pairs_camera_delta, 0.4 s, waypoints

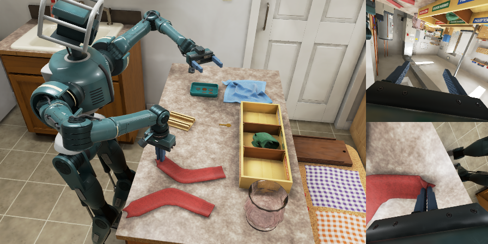R -87 139 1250, -1 78 62, -87 -31 38, 4. L 116 -232 1348, 44 57 -69, 90 -28 35, 85. Base. Camera 900, 1 -78 -62

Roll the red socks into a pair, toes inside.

R: position x=+1 y=-3 z=-3 grip=-4 | L: position x=+0 y=+0 z=+0 rotation rx=+0.0 ry=+0.0 rz=+0.2 | base forward=+0 left=+0 turn_left=+0.0
